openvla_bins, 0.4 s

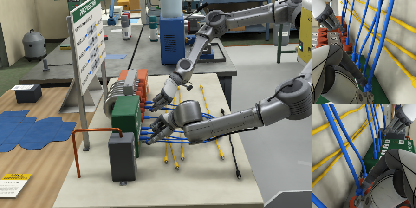R -10 19 1737, -73 61 30, -3 41 -91, 2, tips 16 37 135, 18 62 135, 7 49 68, -11 47 60. L -19 135 1450, -72 64 26, -5 33 -94, 2, tips 16 -37 134, 17 -62 135, 7 -48 67, -12 -47 60. Base. Camera 724, -5 -93 -37

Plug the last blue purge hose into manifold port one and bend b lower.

124 133 130 129 128 129 0 128 128 128 128 128 128 128 128 128 128 128 128 124 133 130 128 128 128 1 128 128 128 128 128 128 128 128 128 128 128 128 128 128 128
